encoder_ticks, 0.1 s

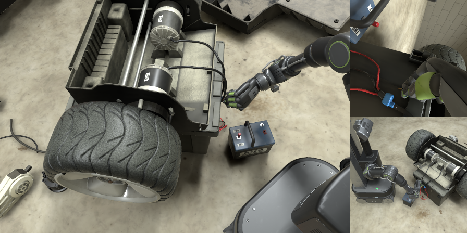R joints 125 22 -7 96 -105 68 -41, 512 -107 253, 76 47 -46, -50 86 6, 0, tips 14 41 114, 21 50 109, 6 50 65, -12 47 59, -26 45 54. Torso joints 122. Camera 172 295 1119, 42 -23 -88, -63 -77 -10
3474,2295,1971,3141,854,2825,1584,0,14,41,114,21,50,109,6,50,65,-12,47,59,-26,45,54,122

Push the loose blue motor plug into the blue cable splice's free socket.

3474,2295,1971,3141,854,2825,1583,0,16,50,111,22,46,107,6,50,65,-12,47,59,-26,45,53,122
